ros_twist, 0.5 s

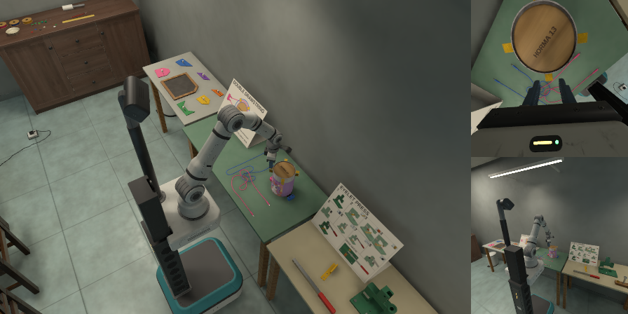R 570 32 228, 0 0 -100, -70 -71 0, 38. Base. Camera -224 -936 1718, 33 57 -76, 86 -52 -2

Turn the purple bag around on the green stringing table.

twist: {linear: {x: 0.006, y: -0.004, z: -0.064}, angular: {x: 0.00, y: -0.02, z: -0.02}}
gripper: {position: 0.038}
cmd_vel: {linear: {x: 0.000, y: 0.000}, angular: {z: 0.000}}
